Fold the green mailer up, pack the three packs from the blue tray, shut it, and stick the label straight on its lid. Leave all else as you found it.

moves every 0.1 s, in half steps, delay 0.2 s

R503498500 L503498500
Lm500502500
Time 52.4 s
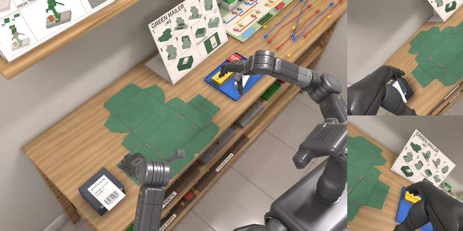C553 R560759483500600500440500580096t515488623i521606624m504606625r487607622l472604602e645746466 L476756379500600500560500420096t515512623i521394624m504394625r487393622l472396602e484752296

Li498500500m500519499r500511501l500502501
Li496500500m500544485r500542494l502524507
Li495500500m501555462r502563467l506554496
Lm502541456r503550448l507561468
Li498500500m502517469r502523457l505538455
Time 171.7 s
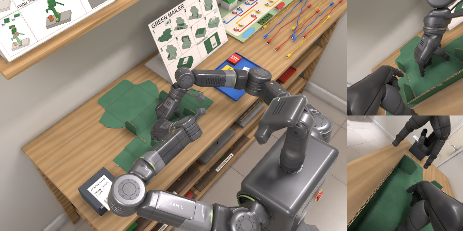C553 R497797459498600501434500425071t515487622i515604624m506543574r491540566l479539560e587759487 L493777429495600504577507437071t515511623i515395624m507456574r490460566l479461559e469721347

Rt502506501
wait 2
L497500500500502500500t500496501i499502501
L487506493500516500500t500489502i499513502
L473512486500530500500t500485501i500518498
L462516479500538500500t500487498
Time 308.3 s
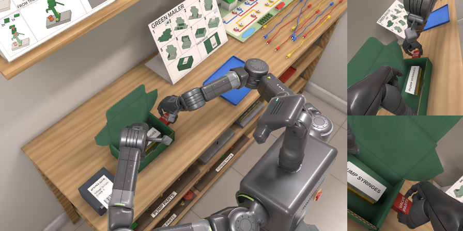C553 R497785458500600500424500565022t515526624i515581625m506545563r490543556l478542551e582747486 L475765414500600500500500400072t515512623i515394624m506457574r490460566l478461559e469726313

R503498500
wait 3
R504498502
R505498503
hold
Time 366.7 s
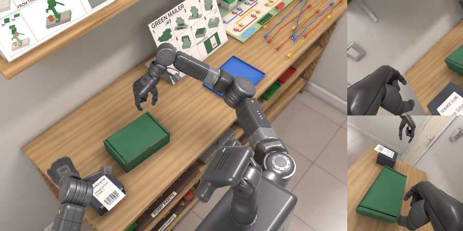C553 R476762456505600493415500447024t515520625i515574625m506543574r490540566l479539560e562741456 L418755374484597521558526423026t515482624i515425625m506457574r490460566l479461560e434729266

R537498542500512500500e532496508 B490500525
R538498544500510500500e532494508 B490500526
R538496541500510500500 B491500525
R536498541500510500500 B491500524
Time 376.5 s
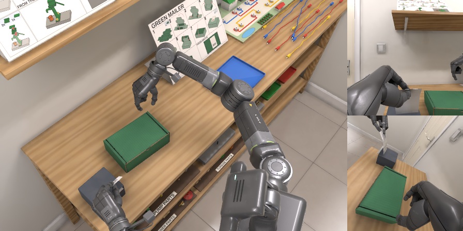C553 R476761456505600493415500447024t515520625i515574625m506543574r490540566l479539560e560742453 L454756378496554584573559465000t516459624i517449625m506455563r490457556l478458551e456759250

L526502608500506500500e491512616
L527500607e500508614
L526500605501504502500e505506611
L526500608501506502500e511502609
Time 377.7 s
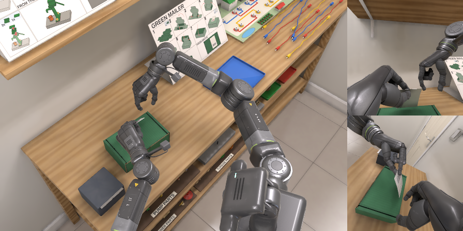C553 R476762457505600493415500447024t515520625i515574625m506543574r490540566l479539560e560742453 L466758432504555584569559458000t516459623i517449625m506455563r490457556l478458551e461760306

hold
L502496499
hold
hold
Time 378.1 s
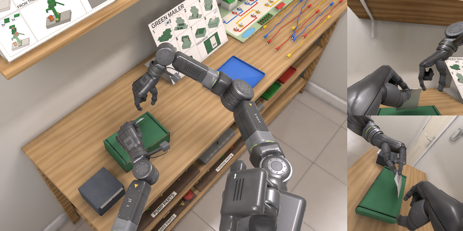C553 R476762456505600493415500447024t515520625i515574625m506543574r490540566l479539560e560742453 L466758431504554584569559459000t516459623i517449625m506455563r490457556l478458551e461761305

L500496497
hold
L502496499
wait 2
L493504503498500501500
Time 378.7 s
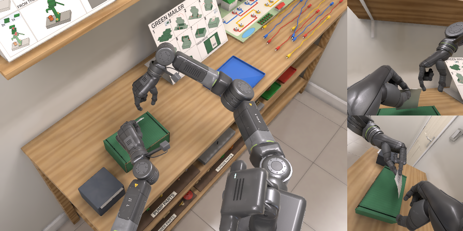C553 R476762456505600493415500447024t515520625i515574625m506543574r490540566l479539560e560742453 L466758432504554584569559459000t516459623i517449625m506455563r490457556l478458551e461761306

L485510510
L488514510
R498500494 L497516503
R482506478 L513518487
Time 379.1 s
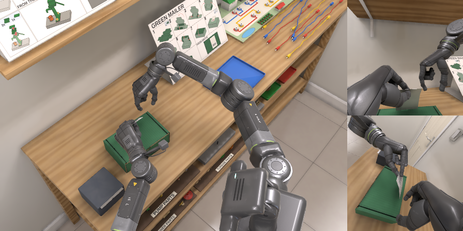C553 R476762456505600493415500447024t515520625i515574625m506543574r490540566l479539560e560742453 L464760434504555584569559458000t516459623i517449625m506455563r490457556l478458551e461761307

R463514461 L521522472
R448520449 L525530467e499526480
R447522448498500501500 L522534470
R448524449 L521540478
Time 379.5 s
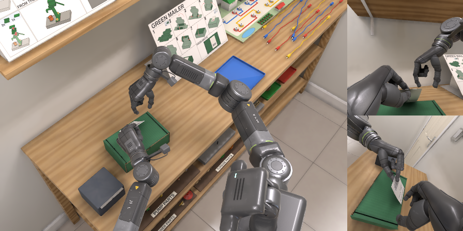C553 R470764451505600493415500447024t515520625i515574625m506543574r490540566l479539560e556743452 L467764430504554584569559459000t516459623i517449625m506455563r490457556l478458551e462766304

R455530454 L517542483
R467544465 L514546486
R481556477500498500500 L510542487e508530491
R494550489 L507528492
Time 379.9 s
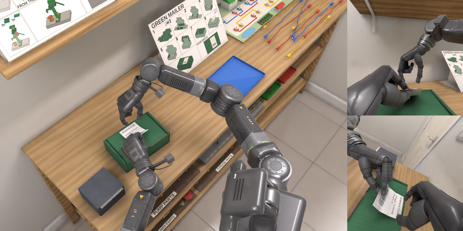C553 R460771442504600492415500447024t515520625i515574625m506543574r490540566l479539560e550746449 L470773427504554584569559458000t516459623i517449625m506455563r490457556l478458551e463773301

R499534496
R500522497
R500518497
R500514497 Lt503490497
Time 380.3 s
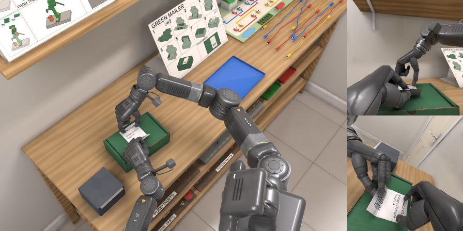C553 R459779441504600492416499446024t515519625i515574625m506543574r490540566l479539560e550750449 L471777426504554584569559458000t515459624i517449625m506455563r490457556l478458551e464775300

R503512497
R506502495e507496502
R513490487
R527488470
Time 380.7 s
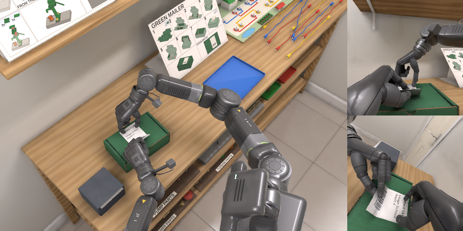C553 R460779441505600493416500446024t514520624i515574625m506543574r490540566l479539560e550750449 L471777426504554584569559458000t516459624i517449626m506455563r490457556l478458551e464775300

R539492456
R533510465
R515524483
R502522496
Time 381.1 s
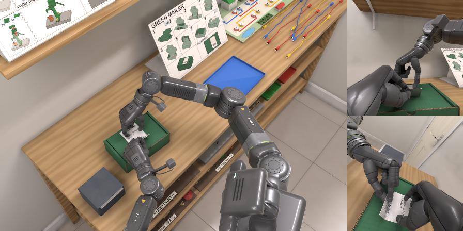C553 R465779435504600492416500446024t515520625i515574625m506543574r490540566l479539560e556750451 L471777426504554584569559458000t516459624i517449626m506455563r490457556l478458551e464775300

R499520498
hold
hold
L497494500500500503500t502492497i501508497
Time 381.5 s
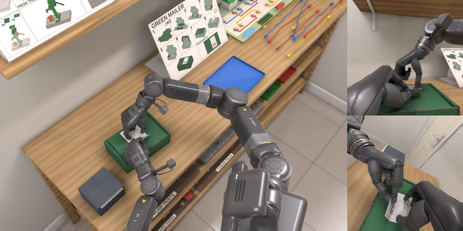C553 R465779435504600493416500446024t515519624i515573625m506543574r490540566l479539560e556751451 L471777426504554584569559458000t516460624i517449625m506455563r490457556l478458551e464775300

Ri500501501 L494492502t500497499i500503499
L493492503t500501500i500499500
L494492502
Rt500502500 L496494501t500501500i500499500
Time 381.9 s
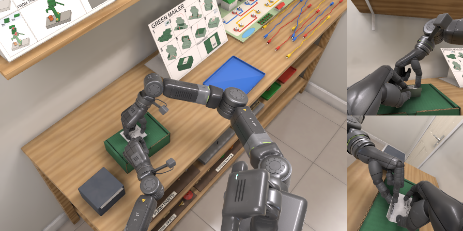C553 R465779435504600493416499446024t515519624i515573625m506543574r490540566l479539560e556751451 L471776426503555584568560458000t516461624i517448626m506455563r490457556l478458551e464774301

Ri500502500 L496494501t500499500
L494494499t500502500i499497500
L493492501t500509500i499489500m500502503r500502504l500501503
Rt500502500 Lt500513499i499488500m500503505
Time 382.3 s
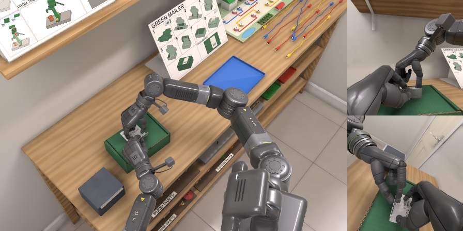C553 R465779435504600492416499446024t515519624i515573625m506543574r490540566l479539560e556751451 L470776427503555584568560458000t516463625i516447625m506455563r490457556l478458551e464774301

Lt499512499m500501507r500502507l501502506
Ri499502500 Lt499509499i499496500
Lm500500504r500500504l500500503
Lm500500502r500500502l500500502
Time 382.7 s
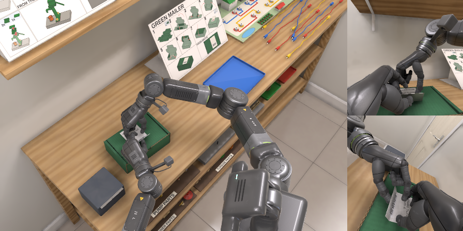C553 R465779435504600493416499446024t515519624i515574625m506543574r490540566l479539560e556751451 L469775427503555584568560458015t515476624i515435626m507457570r490460563l479461557e464773301

Rt500503500 Lm500500502r500500502l500500502
Lt500499501m500500502r500500502
Ri500502501 L500500500t500498501
Lt500497501m500499502
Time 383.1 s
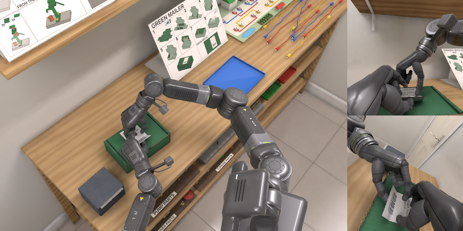C553 R465779435504600493416500446024t515519624i515574625m506543574r490540566l479539560e556751451 L469775427503555584568560458017t515478623i515435625m507457572r490460565l478461559e464773301

Lt500497501
hold
hold
Ri499503500 Lt499500500
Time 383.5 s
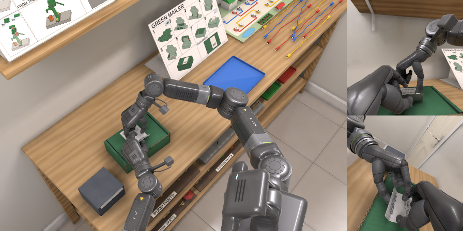C553 R465779435504600492416499446024t515519624i515573626m506543574r490540566l479539560e556751451 L469775427503555584568560458012t515473624i515435625m507457574r490459566l478461559e464773301

L502500496
L507498489
L510496484
L513494481
